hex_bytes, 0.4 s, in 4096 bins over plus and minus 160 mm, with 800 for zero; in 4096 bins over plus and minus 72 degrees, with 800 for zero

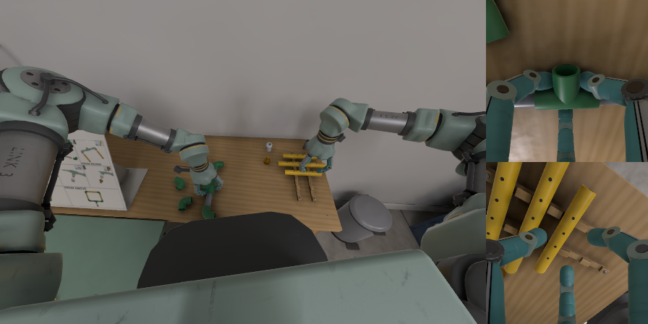R 268 522 374, 0 100 -2, -6 -2 -100, 50, tips 0 -33 147, 28 17 147, -28 16 147. L -139 584 316, 2 100 1, -43 -1 90, 33, tips 0 22 145, 18 -13 146, -24 -16 146. Base. Head -7 53. Camera 600, 0 80 60, 100 0 0

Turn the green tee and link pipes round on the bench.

800800800800800800A698008008008008008008008008007FC8057FF8028037F1B6280084280483F7E98077DF7E1808800800800800800
